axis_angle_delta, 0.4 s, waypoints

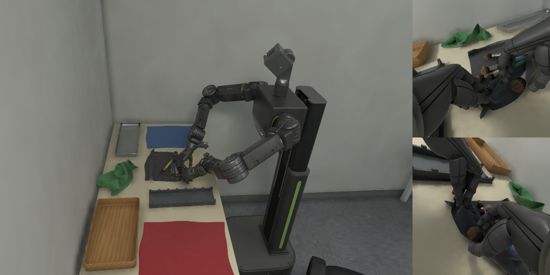R 474 -60 22, -7 11 -99, 84 55 0, 36, tips 13 15 104, 18 63 105, 4 64 105, -10 64 102, -23 66 92. L 474 15 22, 0 -47 -88, -100 0 0, 0, tips 12 -35 105, 18 -45 106, 2 -43 106, -11 -38 102, -23 -40 92. Base. Camera 636 1297 1069, -16 -84 -52, -99 14 7

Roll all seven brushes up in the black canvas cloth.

right position: -0.1 0.2 -0.1; rotation: 0.20 0.98 -0.01 0.1; gripper: 2.7; thumb: 0.0 0.5 0.0; index: 0.0 -0.5 0.0; middle: 0.0 -0.4 0.0; ring: 0.0 -0.5 0.0; little: 0.0 -0.5 0.0
left position: 0.0 0.0 0.0; thumb: 0.5 -3.2 -1.7; index: -0.3 1.9 -0.9; middle: 0.3 1.0 -0.6; ring: 0.0 0.0 0.0; little: 0.0 0.0 0.0
base: 0.0 0.0 0.0
